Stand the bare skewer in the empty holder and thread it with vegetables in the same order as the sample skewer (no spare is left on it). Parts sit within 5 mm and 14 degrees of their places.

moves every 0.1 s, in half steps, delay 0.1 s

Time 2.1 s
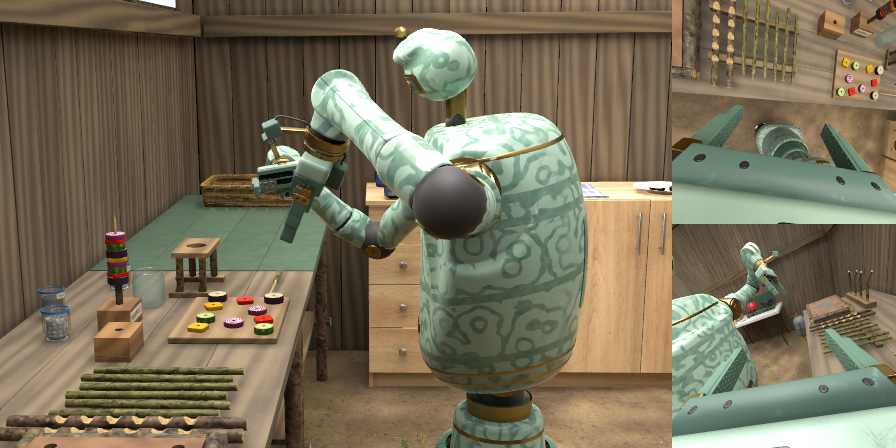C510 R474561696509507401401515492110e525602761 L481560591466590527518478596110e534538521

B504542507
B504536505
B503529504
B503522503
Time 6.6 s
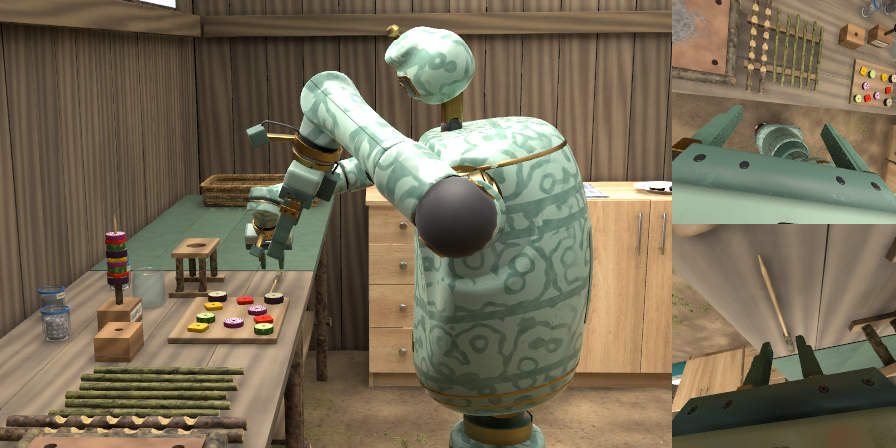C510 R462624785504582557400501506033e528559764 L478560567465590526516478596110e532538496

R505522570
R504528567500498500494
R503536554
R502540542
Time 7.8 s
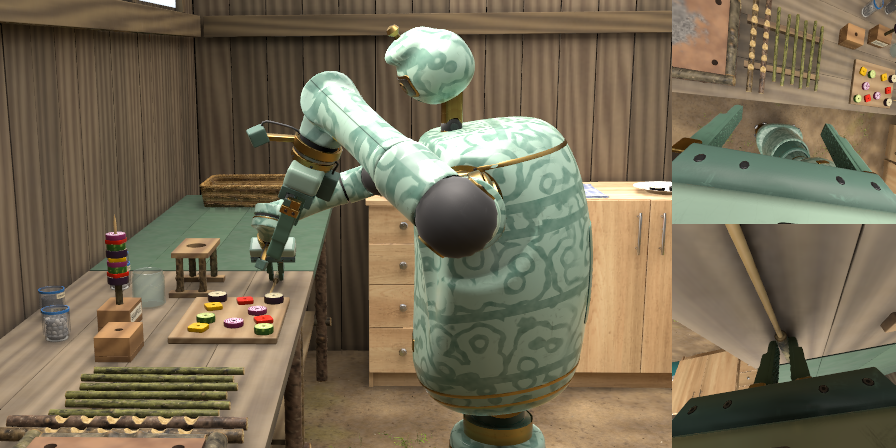C510 R462636803504582557400501505014e527564763 L478559567465590526516478596110e532538496

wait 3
R497482493498500503500
R493460486495502508500
R487434472490504512500
R482418462485506516500
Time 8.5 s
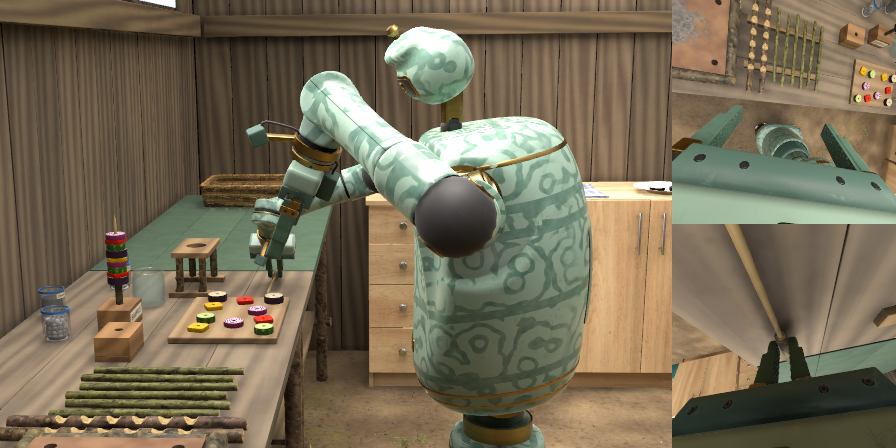C510 R462632802502583556400498506014e529562764 L478560567465590526516478596110e532538496

R473410449482508520500
R468414439479510522500
R461426424476510522500
R456438414473512523500
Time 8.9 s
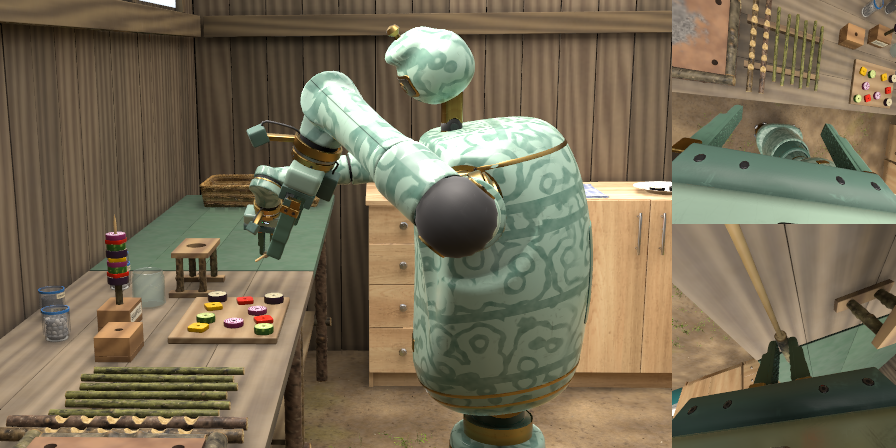C510 R456613790492590543402484513014e532555766 L478560567465590526516478596110e532538496

R452452405473512523500
R450464401471512522500
R448476397470512524500e477496492
R447484394470512524500
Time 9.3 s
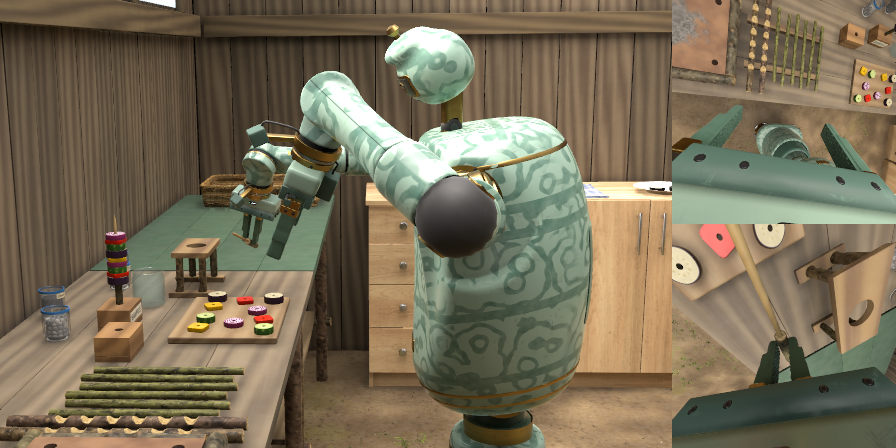C510 R447605772481594529407474524014e529554765 L478560567465590526516478596110e532538496

R449486395471512522500
R447486394470512521500
R447486394470510521500
R447486394470510521500
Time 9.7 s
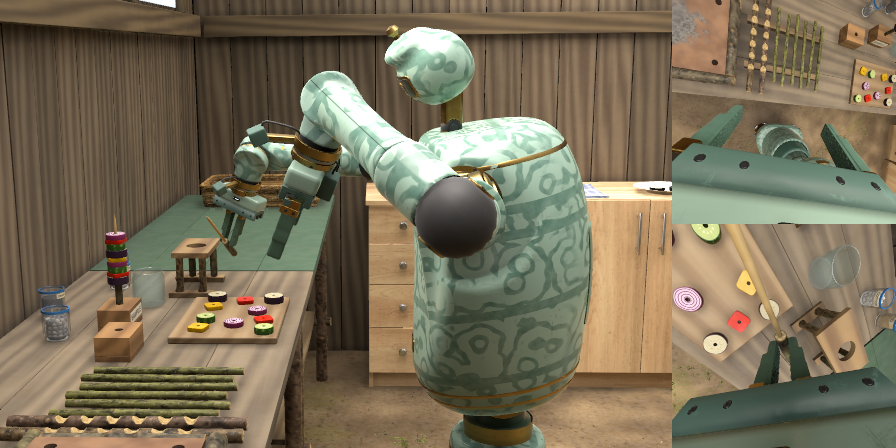C510 R434601747466594509415466541014e522556762 L478559567465590526516478596110e532538496

R449486395468510520500
R449484395466510516500
R449484395465510513500
R449484395465510513500
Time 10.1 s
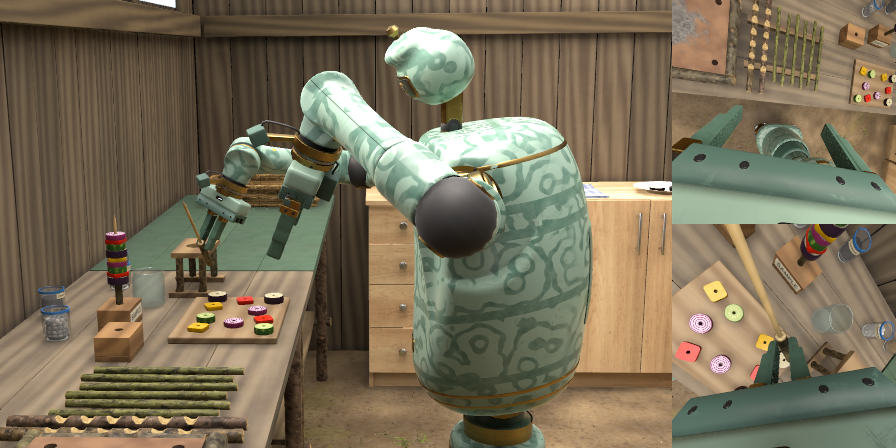C510 R425599728456590493422467553014e516560758 L478559567465590526516478596110e532538496

R449484395465510513500
R449482395464508512500
R451484396464508512500
R448486397464508512500
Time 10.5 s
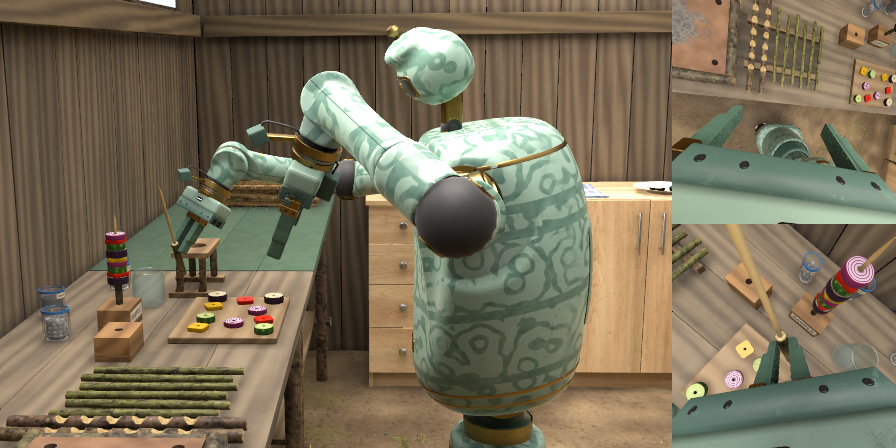C510 R414596706448582474429476566014e507565751 L478559567465590526516478596110e532538496

R448494400466508511500
R446502403467508510500
R448514411470508509500
R450524420473506509500
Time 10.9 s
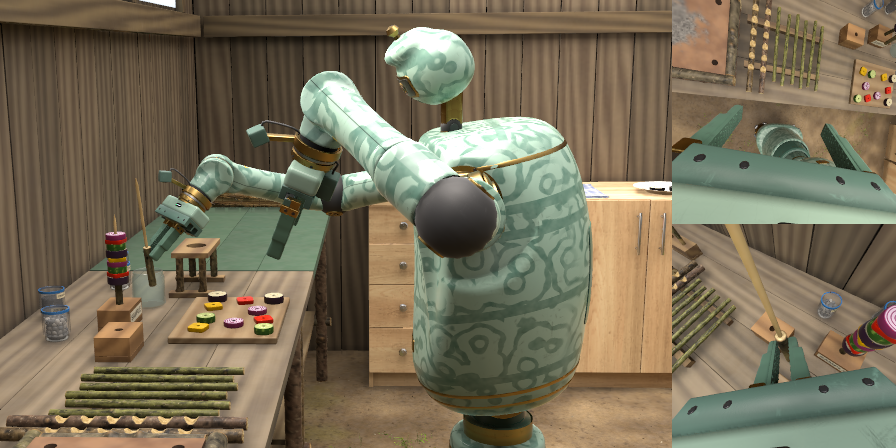C510 R404594684441569458434489575014e499572740 L478560567465590526516478596110e532538496

R455534433478504507500
R462542449482504505500
R476544470
R489538488496502502500
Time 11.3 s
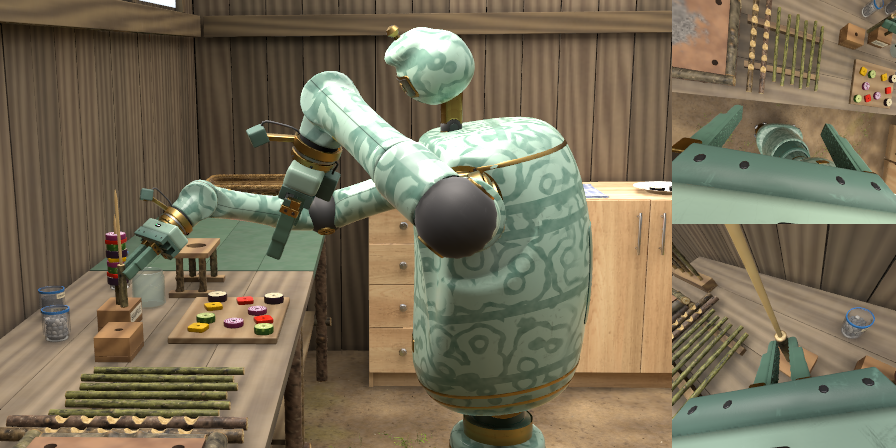C510 R394601669437559449437500578014e494580727 L478560567465590526516478596110e532538496

R497524498
hold
hold
hold
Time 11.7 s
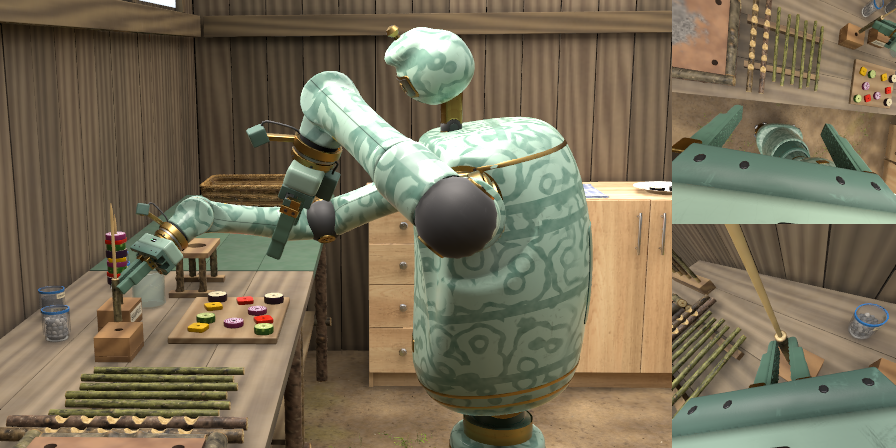C510 R393606667436557449438501578014e494583725 L478560567465590526516478596110e532538496

hold
hold
R502498501
hold
R502498501
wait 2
R502500501
R502504501
R502508501
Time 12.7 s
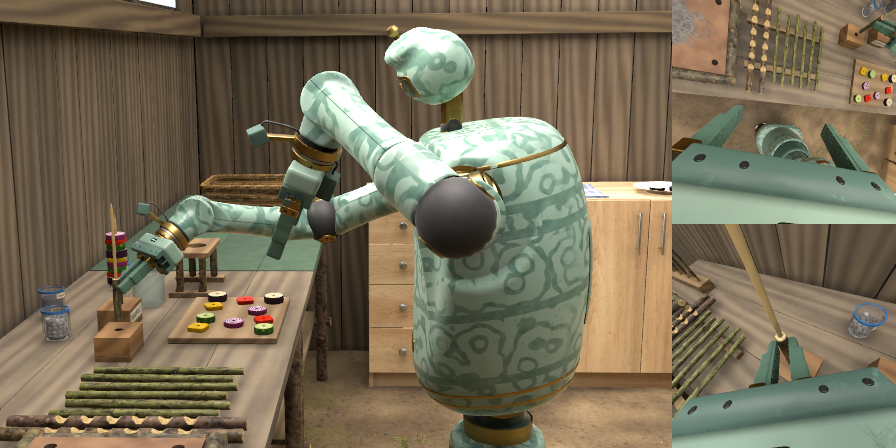C510 R393606668436557449438501578014e494583725 L478560567465590526516478596110e532538496

R500510500
R500510500
R500510500
R502510501502500501500
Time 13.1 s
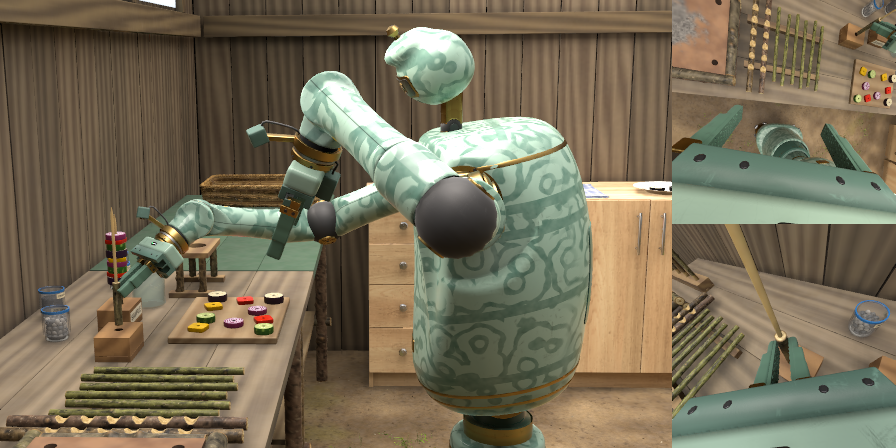C510 R393609668436557449438501578014e494584724 L478560567465590526516478596110e532538496

R503510499
R503510499
R500512500
R500512500
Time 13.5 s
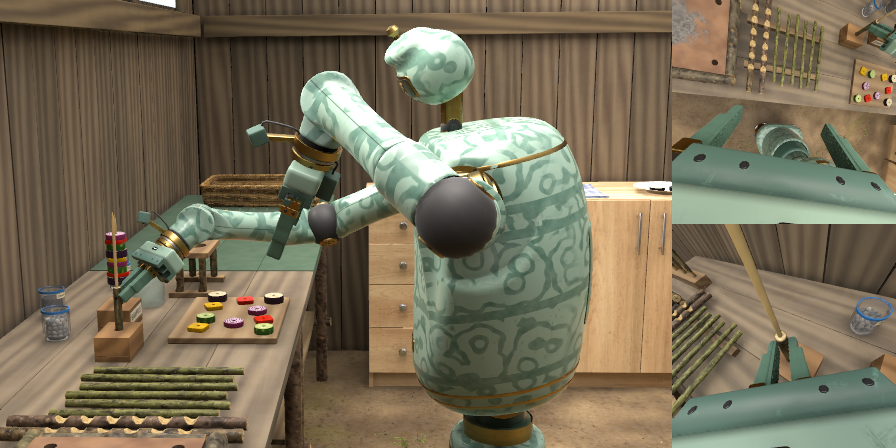C510 R393611668436558449438500578014e495585724 L478560567465590526516478596110e532538496

R500512500
R502510501
R502510501
R502510501
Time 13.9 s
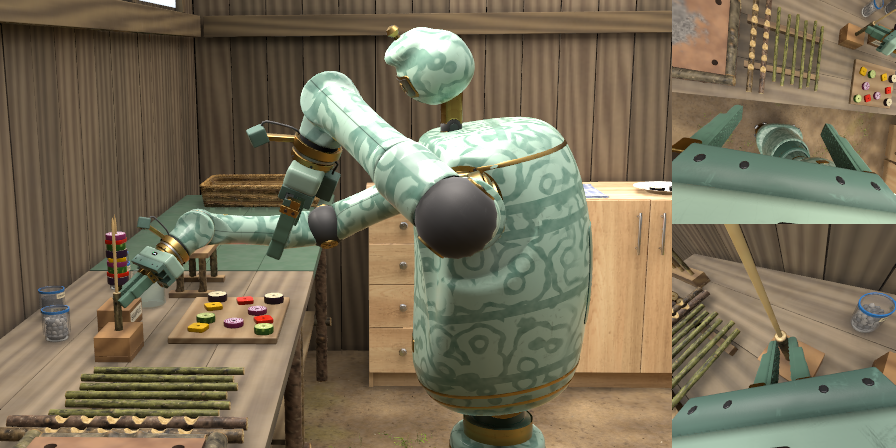C510 R393613668436558449438500578014e495586724 L478560567465590526516478596110e532538496

R500512500
R500510500
R501510498
R503510499
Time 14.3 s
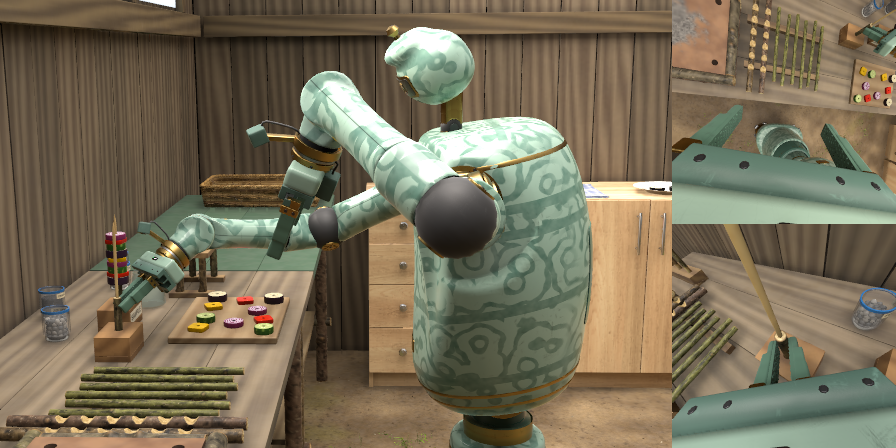C510 R393616668436558449438500578014e495587723 L478560567465590526516478596110e532538496

R503512499
R500510500
R500510500
R500510500
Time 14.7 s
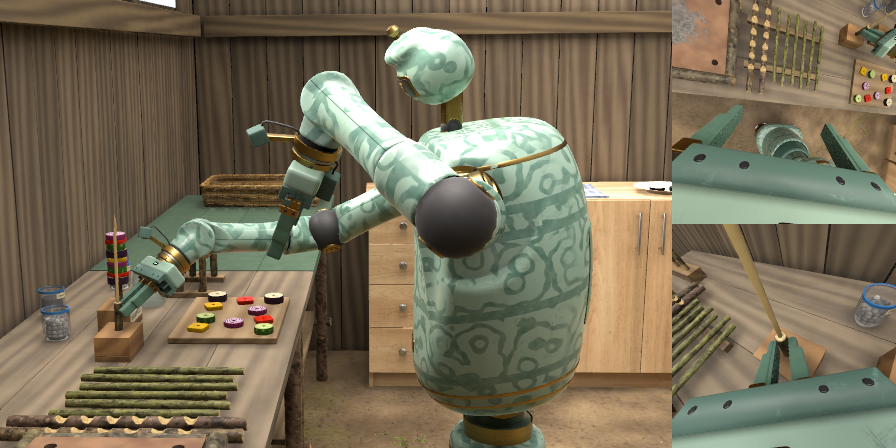C510 R393618668436557449438500578014e495588723 L478560567465590526516478596110e532538496

R502510501
hold
hold
R500500500500500500522
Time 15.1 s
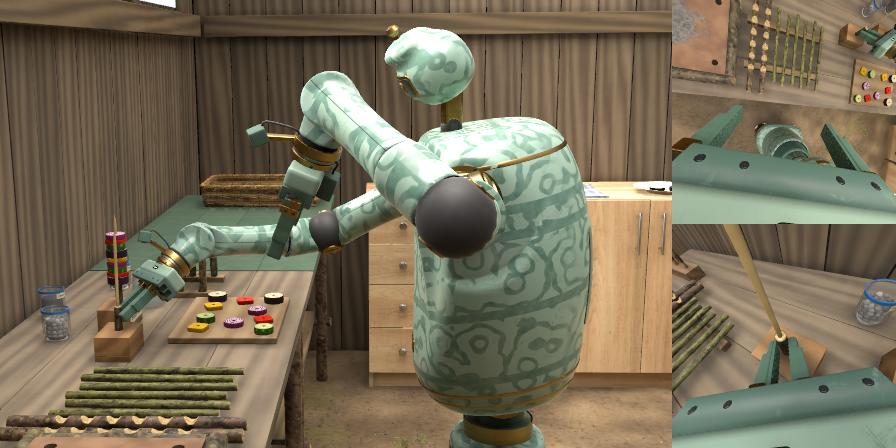C510 R393620668436557449438500578014e496589722 L478559567465590526516478596110e532538496

hold
hold
hold
R503498502
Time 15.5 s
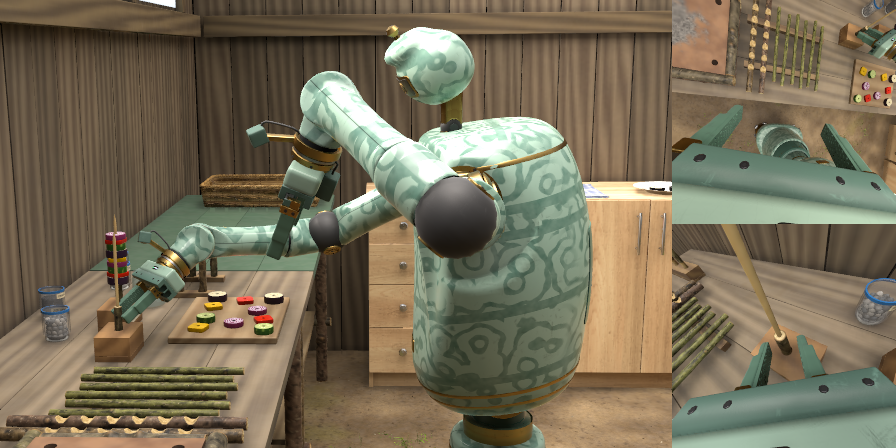C510 R393620668436557449438500578036e496589722 L478560567465590526516478596110e532538496

R515494510
R528490523
R547486545500502500500
R561484564501506498505e555508569
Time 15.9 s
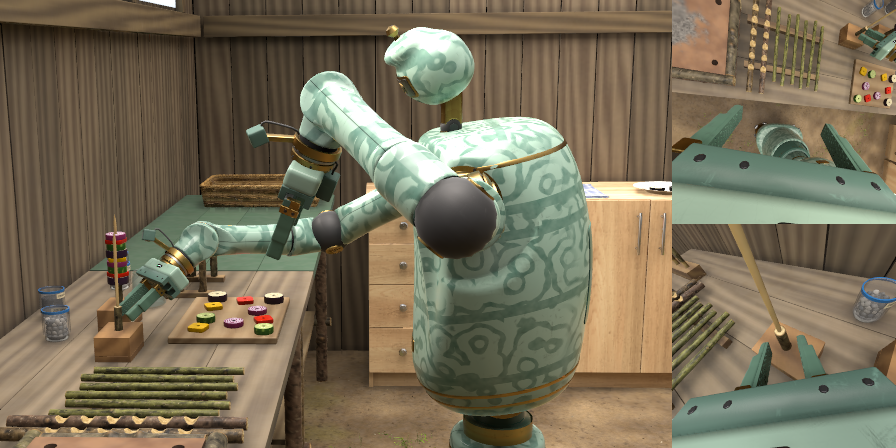C510 R397619671436557449438500578036e500590729 L478560567465590526516478596110e532538496

R562484584501512496500e562502574
R556488596503516492504e561494571
R549494604504522491500
R544496608502524489504
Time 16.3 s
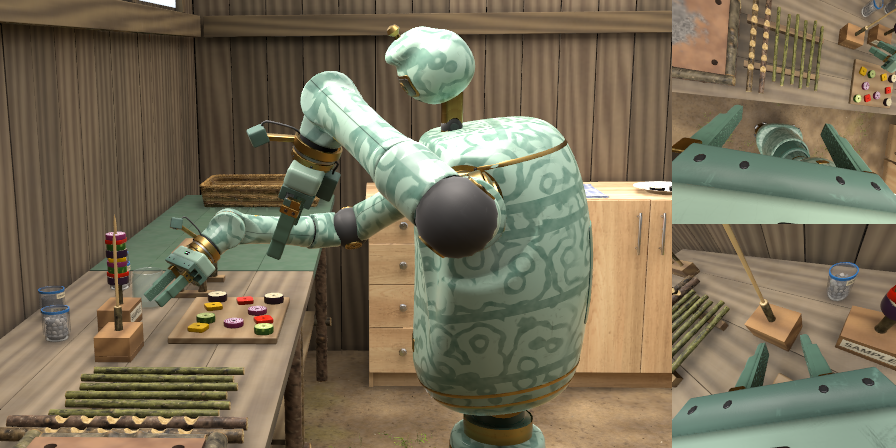C510 R409616689433561456446501584045e513589744 L478560567466590526516478596110e532538496

R542496608502526489500
R542498611502526489504
R543498607502526489500
R544500608504526491503
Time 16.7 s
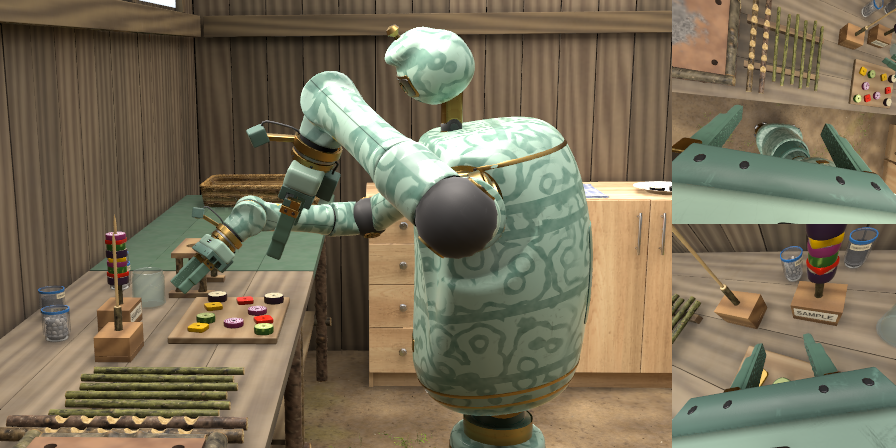C510 R417616712431566470463503593053e524584755 L478559567465590526516478596110e532538496

R543502607504526491500
R542506604504528491500
R539514597504528491500
R535520589503528492500
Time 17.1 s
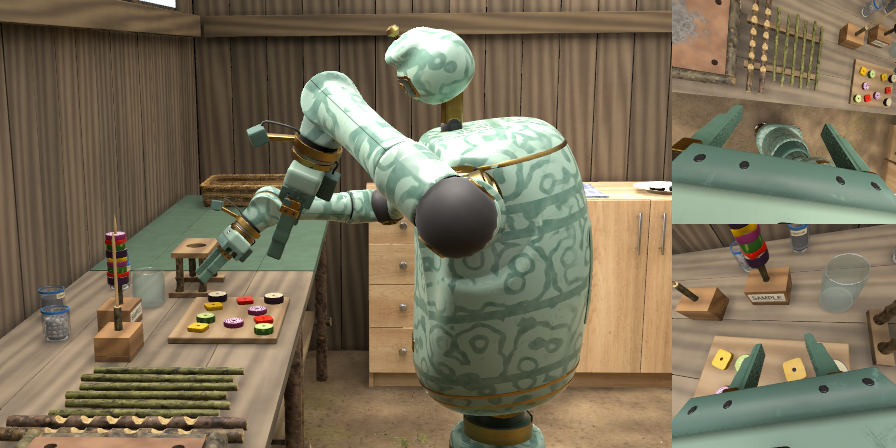C510 R426617734431571486482502598056e535579762 L478559567465590526516478596110e532538496

R526520570502524494500
R518516545503518495503
R509510523
hold
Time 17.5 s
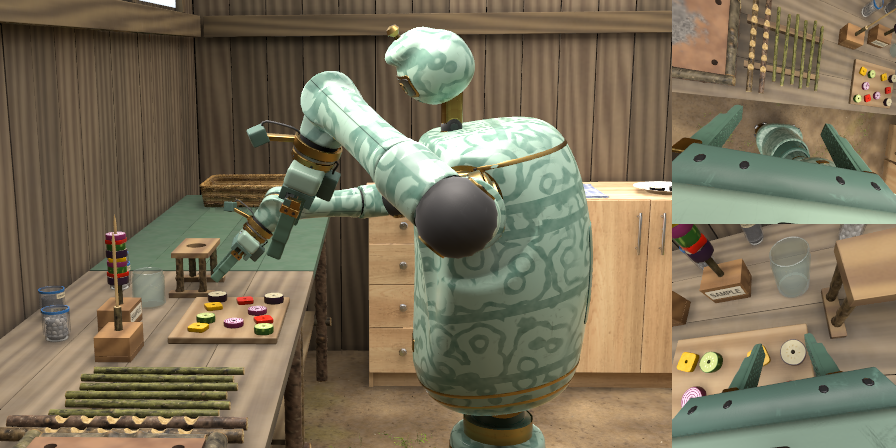C510 R431621746433574496496501600056e538577763 L478559567465590526516478596110e532538496

R502500501
hold
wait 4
R499498497
hold
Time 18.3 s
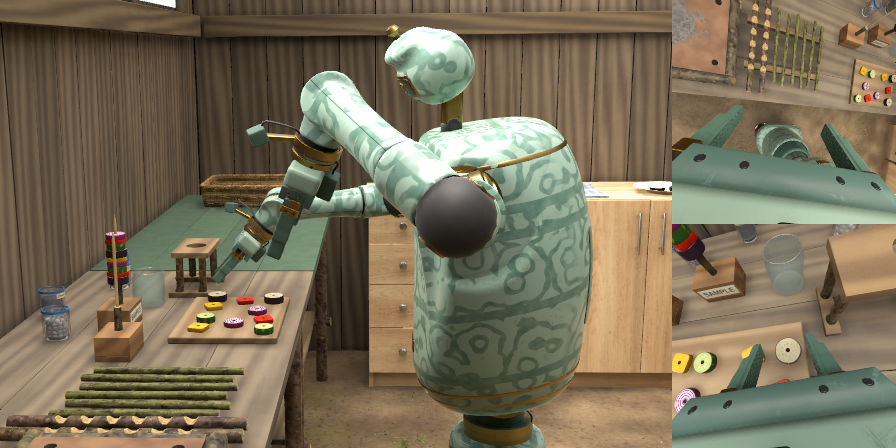C510 R431621747433574497497501600059e539577763 L478559567465590526516478596110e532538496

hold
hold
R497514501500500500497
R493530500502500501500
R493542500502500501497
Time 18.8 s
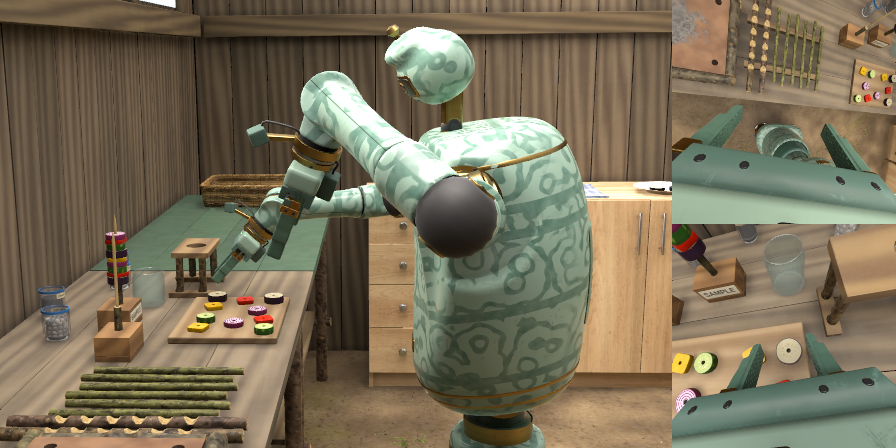C510 R431622747433574497497501600057e538577763 L478559567465590526516478596110e532538496

R496544499502500501497
R498540499
R500530500
R500516500
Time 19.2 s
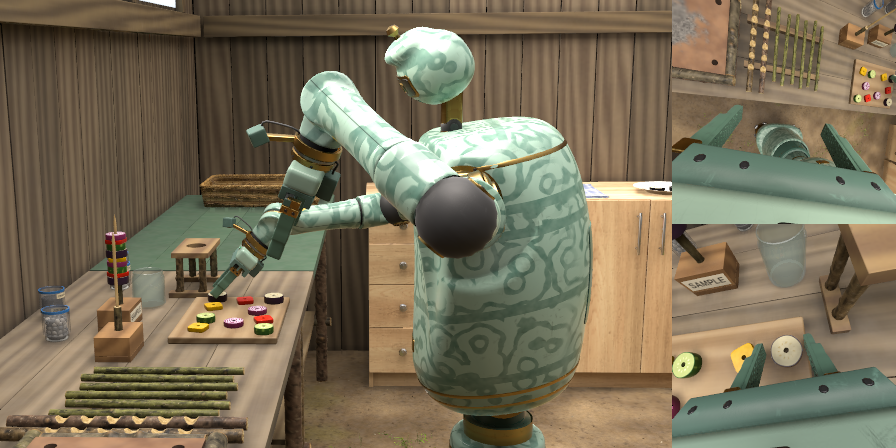C510 R429631747433574498497500600053e537583761 L478559567465590526516478596110e532538496

hold
hold
R502498501500500500496
hold
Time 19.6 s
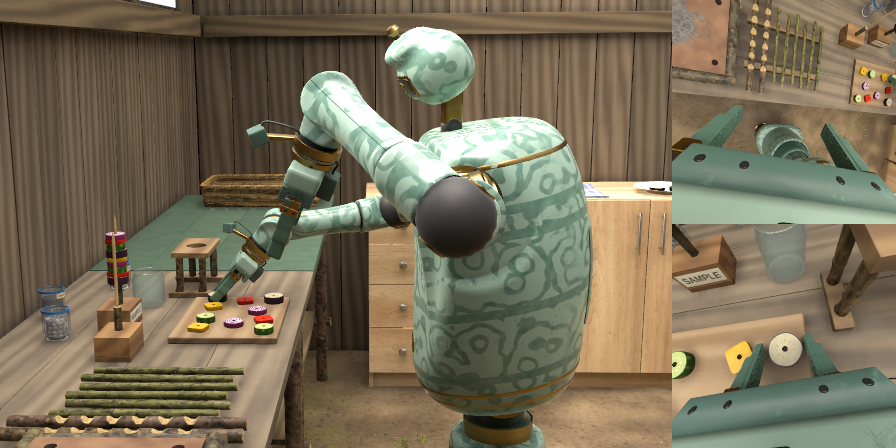C510 R429633747433574498497500600053e537583760 L478559567465590526516478596110e532538496

hold
R501498498500500500496
hold
R500500500500500500496
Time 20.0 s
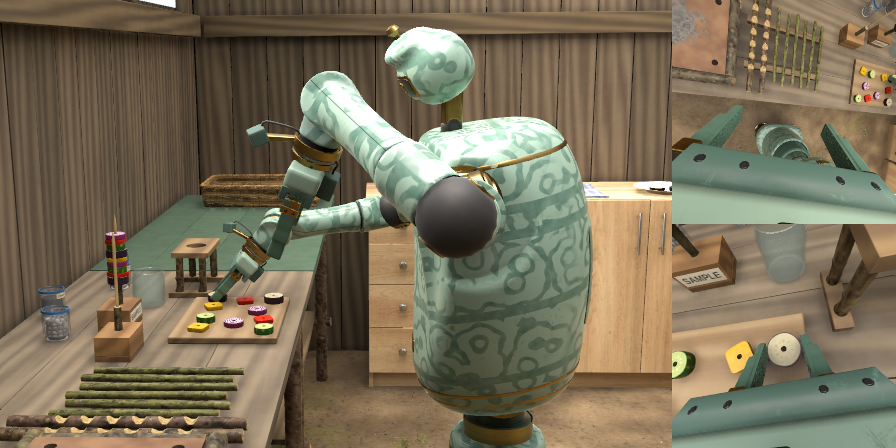C510 R429633747433574498497500600046e537583761 L478560567465590526516478596110e532538496

hold
hold
hold
R500500500500500500496
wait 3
R500482500
R499460497500498500500
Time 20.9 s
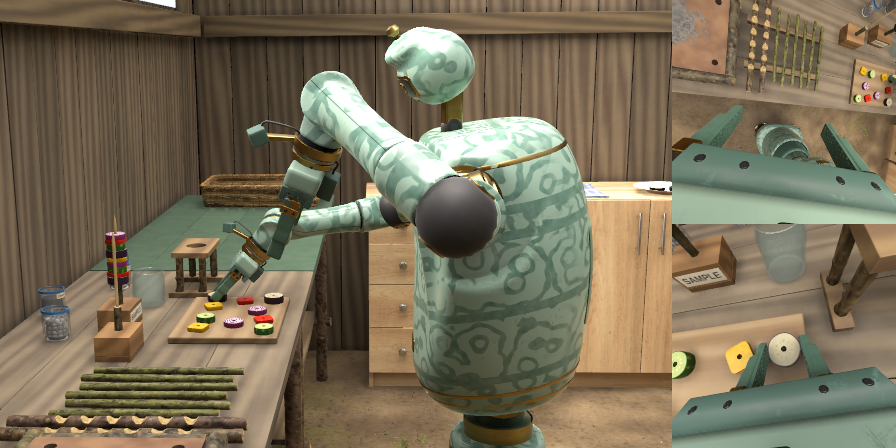C510 R429633747433574498497500600043e537583760 L478560567465590526516478596110e532538496

R497434486500496500500
R492422468500494500500
R483418449500492500500
R475426431500492500500
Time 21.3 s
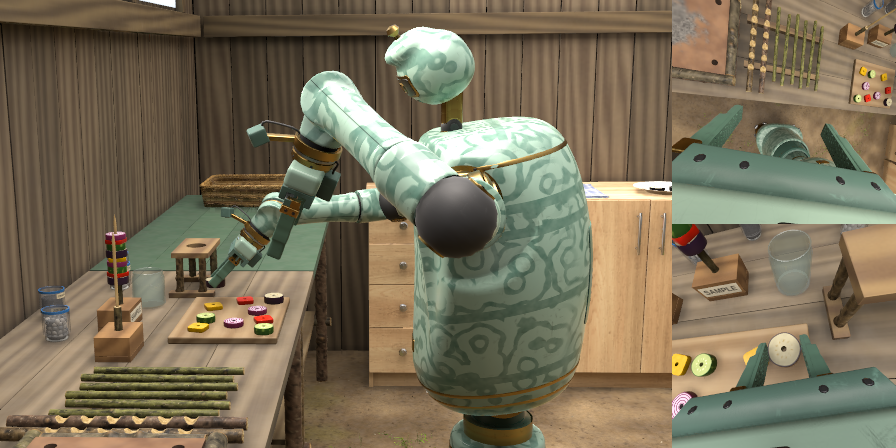C510 R428619743433574496494499600043e534578762 L478559567465590526516478596110e532538496

R471432419500492500500
R470438414499490502500
R470440411497490501500
R470440414498490499500
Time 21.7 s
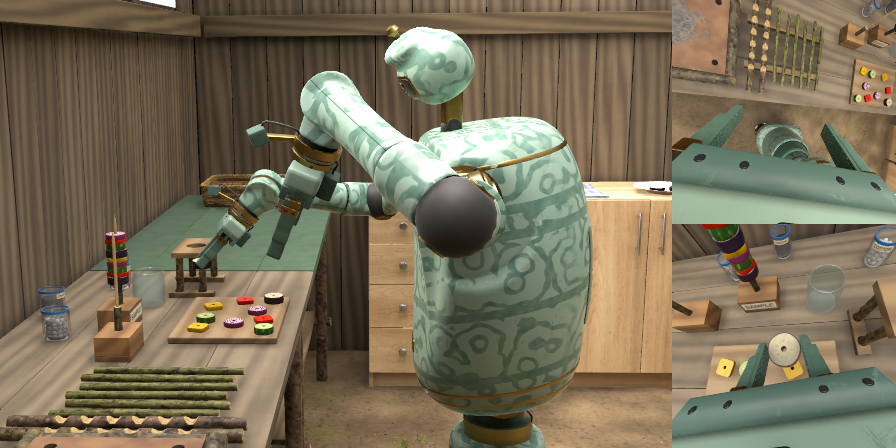C510 R422605726433574492487500599043e523577757 L478560567465590526516478596110e532538496

R470440414500490500500
R471440412500490500500
R471440412500490500500
R469438413500490500500
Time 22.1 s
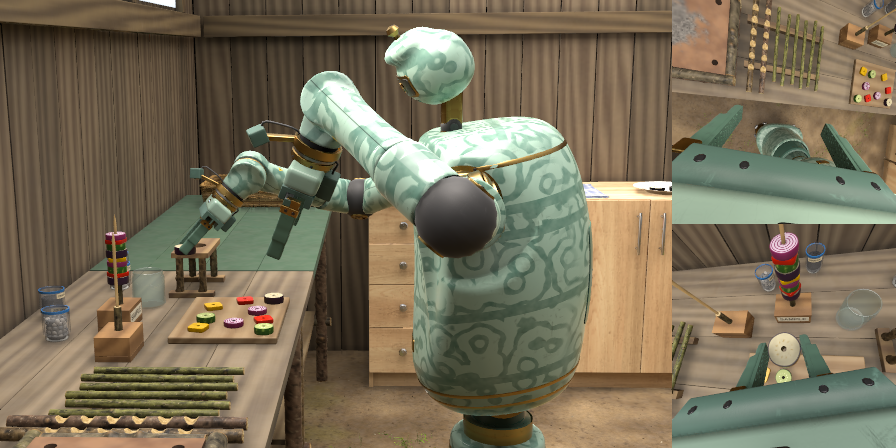C510 R416593708434574487480500598043e509574750 L478560567465590526516478596110e532538496

R469442415499490502500
R470442414499492502500
R469446415499492502500e443452451
R468448417500492500500
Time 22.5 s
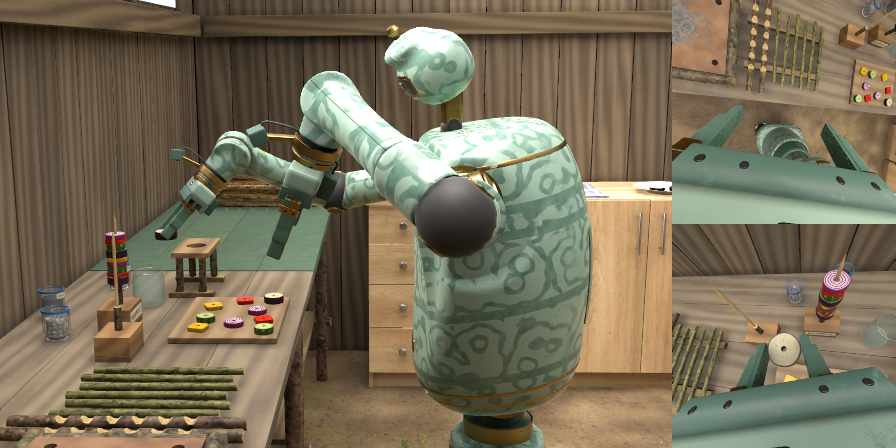C510 R409581690435574483474500597043e497567739 L478560567465590526516478596110e532538496

R468452422500492500500
R469462427500494500500e458456447
R472470444499494502500e470462459
R481478464
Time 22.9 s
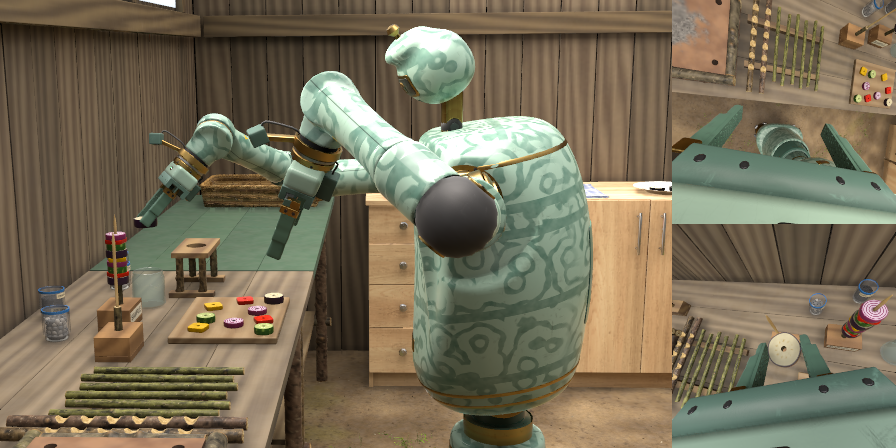C510 R402573674436574480469500595043e488557728 L478560567465590526516478596110e532538496

R492492483
R499496494
hold
hold
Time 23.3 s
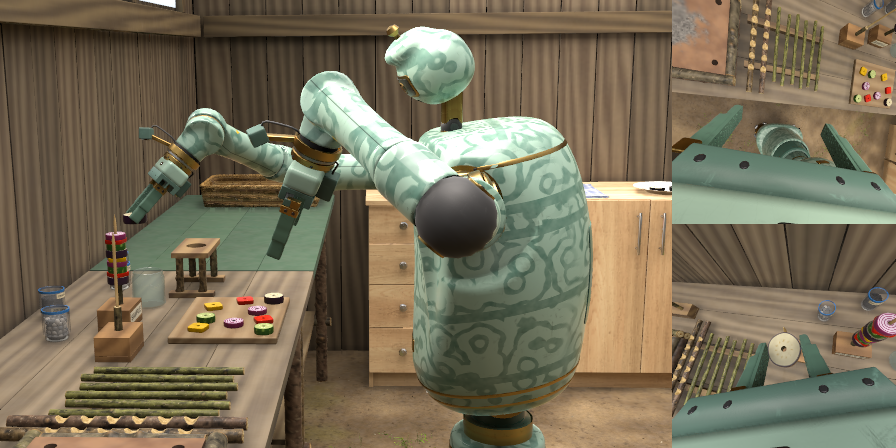C510 R401571670436574478468500595043e487556726 L478560567465590526516478596110e532538496

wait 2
R501500503
hold
R502498501
hold
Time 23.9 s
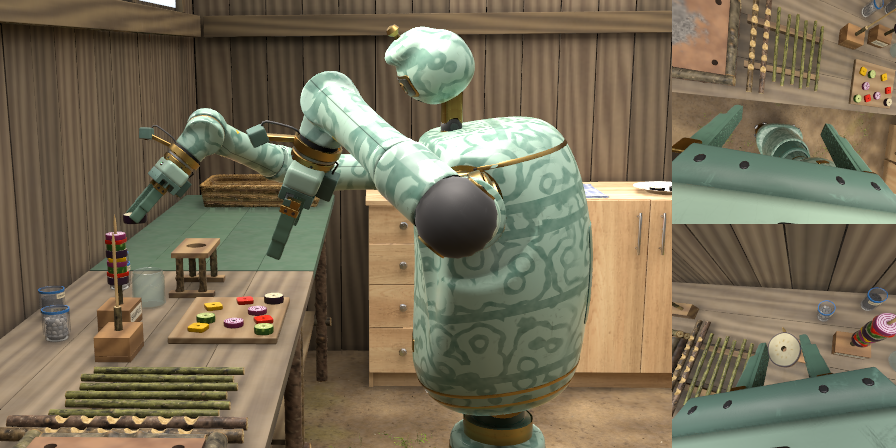C510 R401571671436573478468500595043e487557727 L478560567465590526516478596110e532538496

hold
R484500495
R468502491
R456504483
R456508483
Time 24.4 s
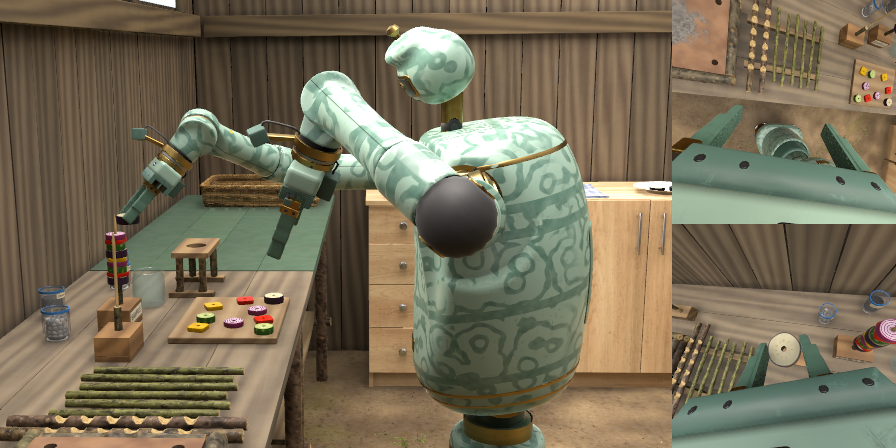C510 R395571669436574478468500595043e485556722 L478560567465590526516478596110e532538496

R469518489
R483530496
R496542499
R500552500
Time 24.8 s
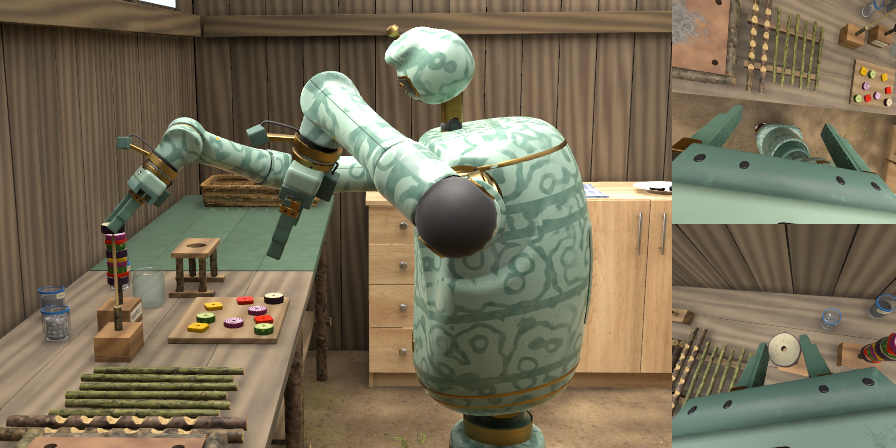C510 R390576667436574478468500595043e483557717 L478560567465590526516478596110e532538496

R502572501
R502588501
R502600501e508542505
R500600500
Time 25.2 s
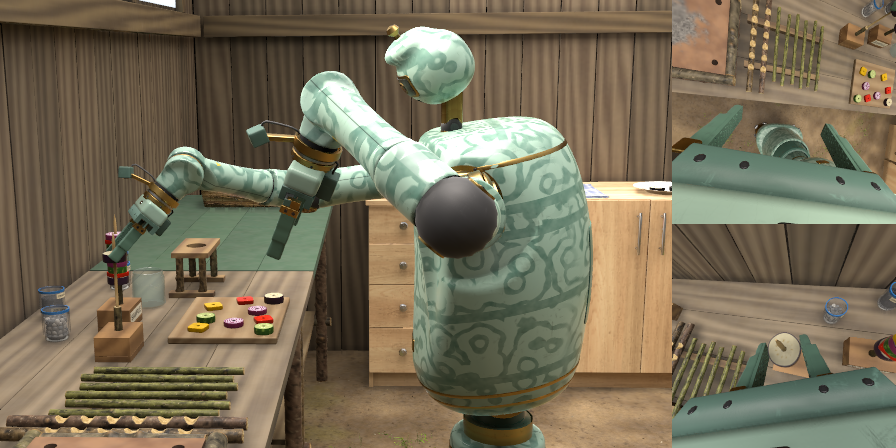C510 R391595667436574478468500595043e485567719 L478560567465590526516478596110e532538496

R502588501
R502572501500500500500
R502550501
R502532501
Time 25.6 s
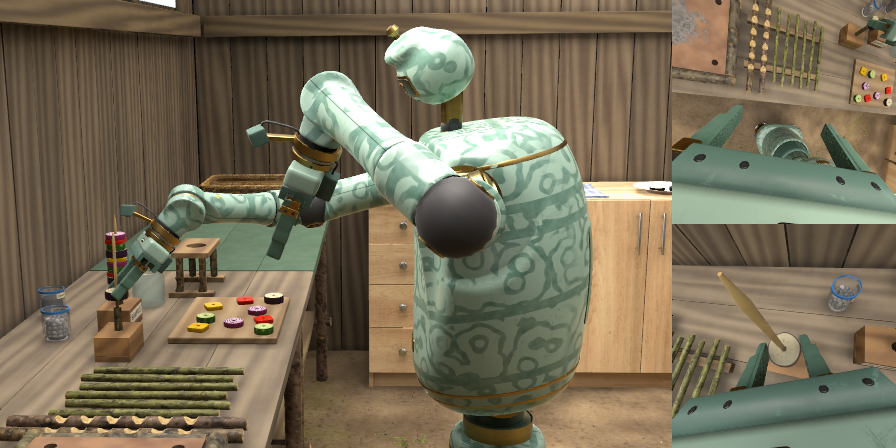C510 R391610667436574478468500595043e487574718 L478560567465590526516478596110e532538496

R503514499
hold
R500498500
hold
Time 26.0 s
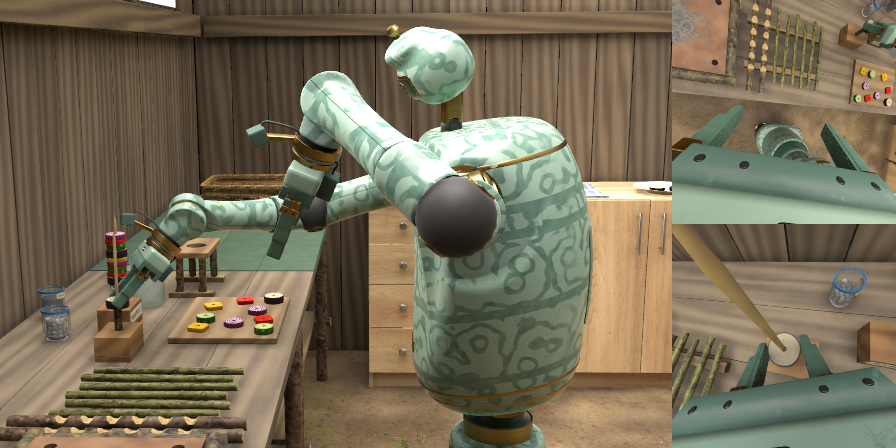C510 R391612667436574479468500595043e487576718 L478559567465590526516478596110e532538496

hold
R502500501500500500514
hold
hold
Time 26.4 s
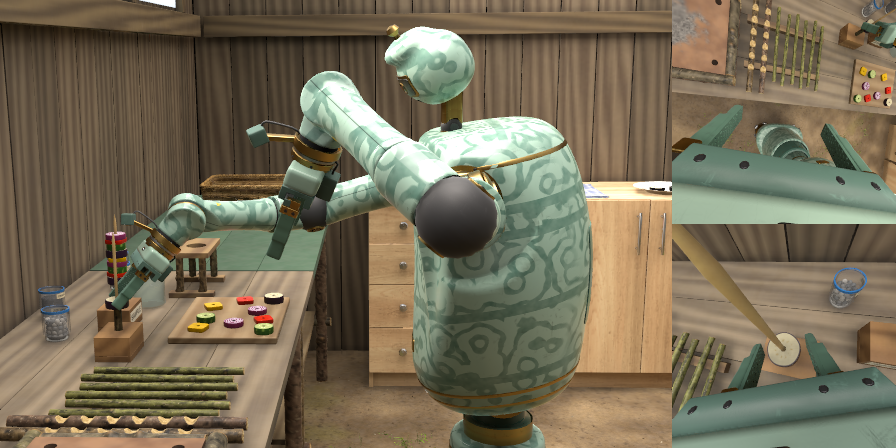C510 R391613667436574478468500595057e487575718 L478560567465590526516478596110e532538496

hold
R503498499
R516494505
R533490512
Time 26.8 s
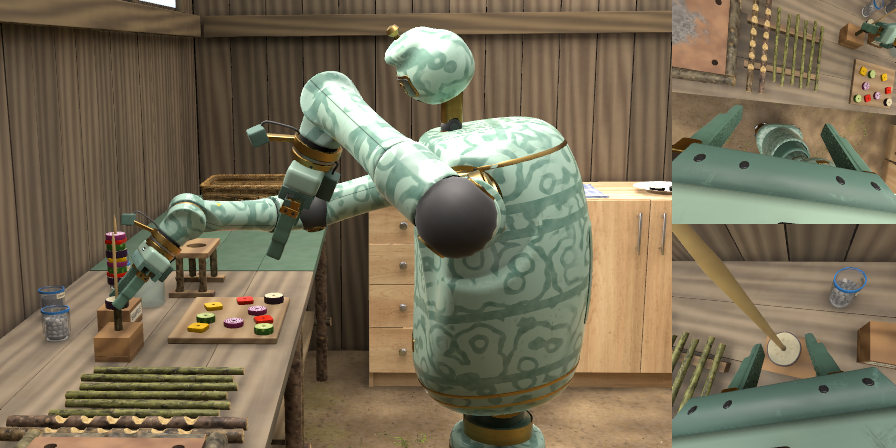C510 R391612667436574478468500595057e487575718 L478560567465590526516478596110e532538496

R558486521
R577486529501500498500
R590492537502500497500
R595498545502500494497
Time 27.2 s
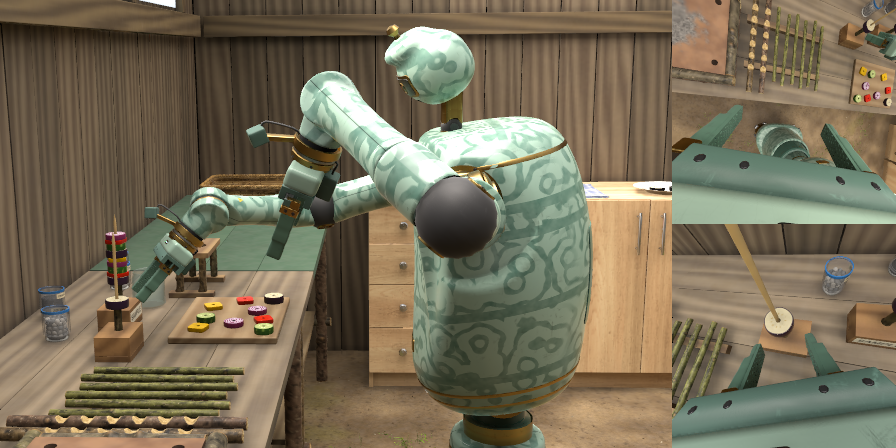C510 R404610672436574479469500595057e493576729 L478560567465590526516478596110e532538496

R594502549502500494500
R596506551503498492500
R596510551503498492500
R595512552501500491500
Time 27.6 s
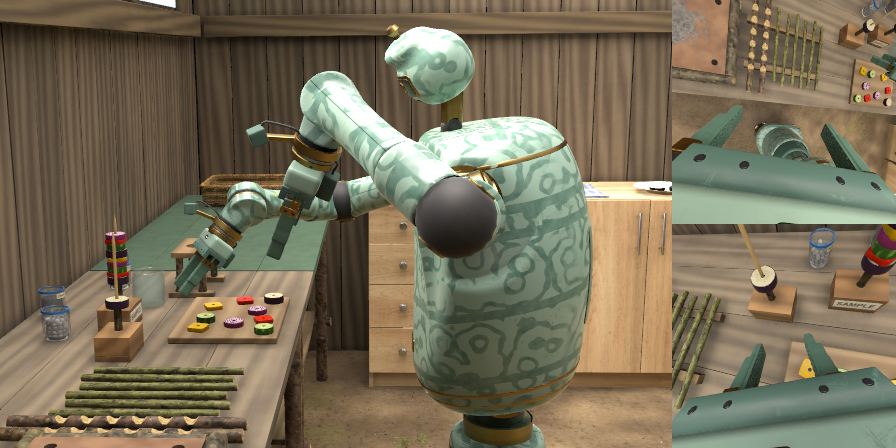C510 R426611684439577480468499595054e508575748 L478560567466590526516478596110e532538496

R593512551503500492500
R593514551504498491497
R590518549504498491500
R585522548503500492500
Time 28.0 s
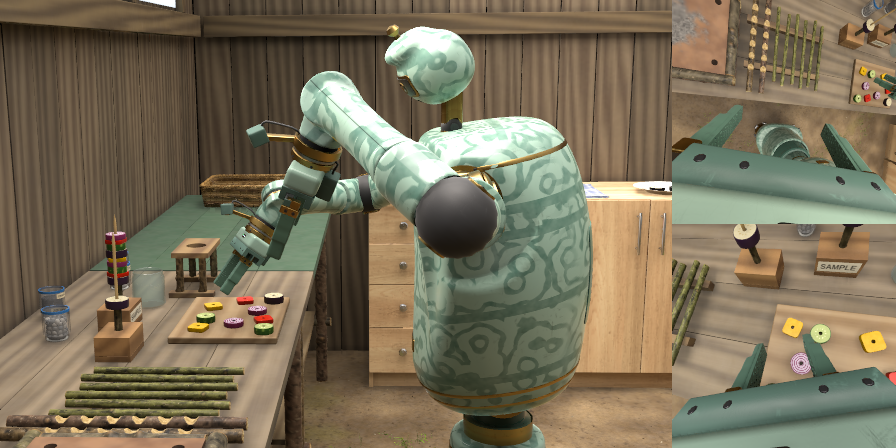C510 R442613693443580481468499595051e519573757 L478560567466590526516478596110e532538496

R579530544503500492500
R570536539503500492500
R551532528502500494500
R531524518501500496500
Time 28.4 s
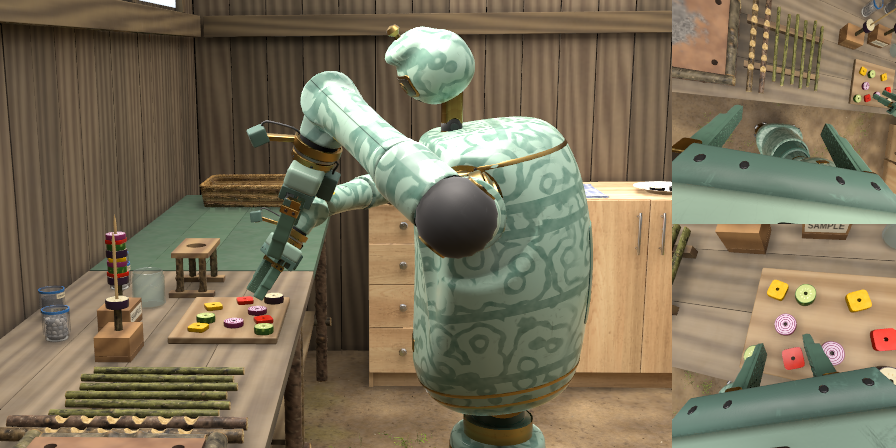C510 R458620702447583483468499595051e534570764 L478559567465590526516478596110e532538496

R516514508
hold
hold
R500498500
R500500500500500500497
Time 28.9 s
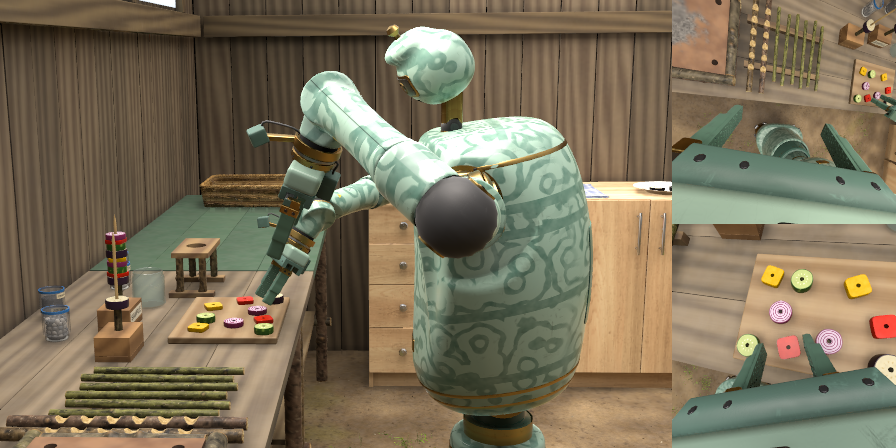C510 R461622703448584483468500595051e538568766 L478559567465590526516478596110e532538496

R496512499
R493526500
R493536500
R496538499500498500496
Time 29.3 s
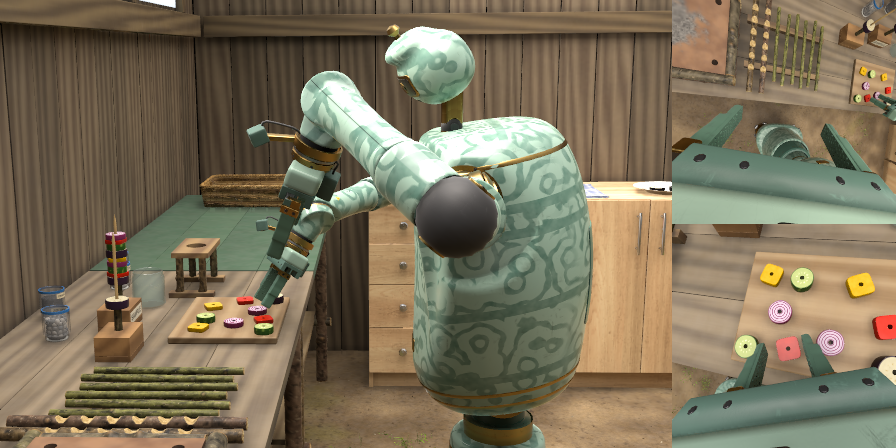C510 R460625703448584483468500595048e538570765 L478559567465590526516478596110e532538496

R498536499
R500528500500500500500
R500514500
R501504498
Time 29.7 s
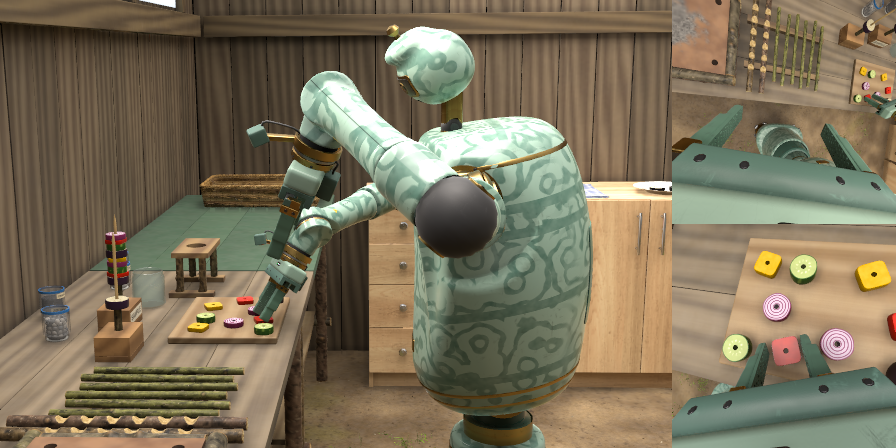C510 R459632703449584482467500594044e537573764 L478559567465590526516478596110e532538496

hold
R502500501500500500496
hold
R500498500500500500496
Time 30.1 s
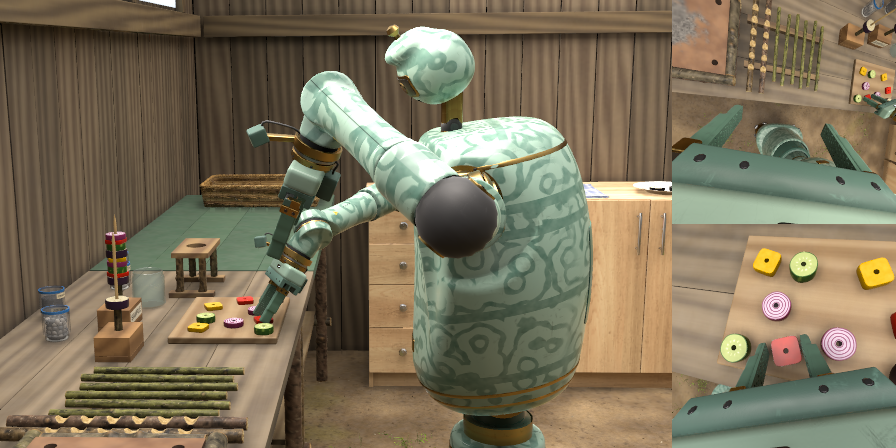C510 R459633703449584482467500594041e537573764 L478559567465590526516478596110e532538496

hold
R501498498500500500496
hold
hold
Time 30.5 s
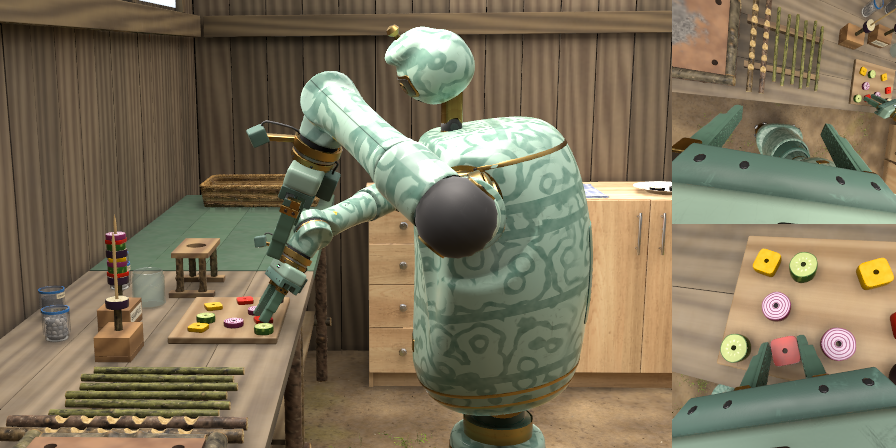C510 R459633703449584482467500594037e537573764 L478560567465590526516478596110e532538496

R500500500500500500496
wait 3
R500480500
R498460499500502500500
R488434492500504500500
